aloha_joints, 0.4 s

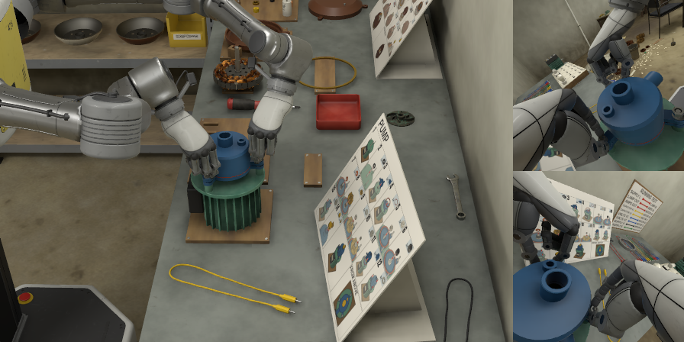R joints 88 46 -96 133 58 -100 158, 555 -112 170, 9 10 -99, 66 -75 -1, 0, tips 17 39 133, 22 61 134, 7 47 71, -11 45 62. L joints 86 25 -76 64 125 -70 -58, 667 -49 171, -10 4 -99, 31 95 1, 1, tips 17 -38 134, 17 -63 135, 7 -47 75, -11 -43 66. Torso joints 724. Base. Camera 799 -1568 1246, -7 80 -59, 100 6 -4
[1.505, 0.440, -1.327, 1.113, 2.176, -1.222, -1.019, 0.01, 0.017, -0.038, 0.134, 0.017, -0.063, 0.135, 0.007, -0.047, 0.075, -0.011, -0.043, 0.066, 1.528, 0.804, -1.677, 2.315, 1.006, -1.748, 2.763, 0.00, 0.017, 0.039, 0.133, 0.022, 0.061, 0.134, 0.007, 0.047, 0.071, -0.011, 0.045, 0.062, 0.724, 0.000, 0.000, 0.000]

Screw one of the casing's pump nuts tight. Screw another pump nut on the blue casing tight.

[1.503, 0.416, -1.310, 1.071, 2.178, -1.273, -1.064, 0.02, 0.017, -0.037, 0.134, 0.017, -0.064, 0.135, 0.007, -0.047, 0.077, -0.011, -0.043, 0.068, 1.535, 0.782, -1.674, 2.300, 1.036, -1.772, 2.796, 0.01, 0.017, 0.038, 0.133, 0.021, 0.062, 0.134, 0.007, 0.047, 0.072, -0.011, 0.045, 0.064, 0.725, 0.000, 0.000, 0.000]
